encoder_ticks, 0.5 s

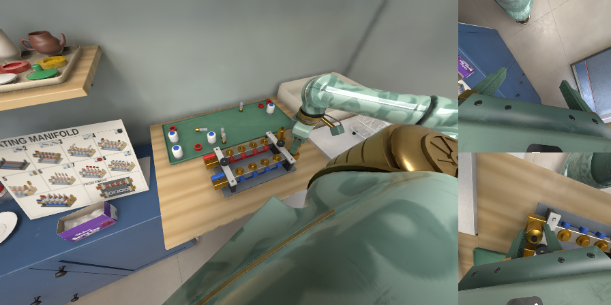R joints 110 115 -112 130 114 -108 39, 229 -484 995, -2 0 -100, -19 98 0, 37. L joints 88 119 -69 137 -118 121 -172, 204 463 1123, 1 1 -100, -50 87 0, 110. Torso joints 379. Base. Head -42 50. Camera 109 -52 1412, 48 -43 -77, -67 -74 0
3299,3361,773,3525,3350,822,2495,37,3053,3406,1264,3605,700,3423,86,110,379,0,0,2048,1571,2616

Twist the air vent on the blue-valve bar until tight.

3403,3383,709,3525,3368,746,1769,37,3053,3406,1266,3604,701,3425,85,110,379,0,0,2048,1571,2616
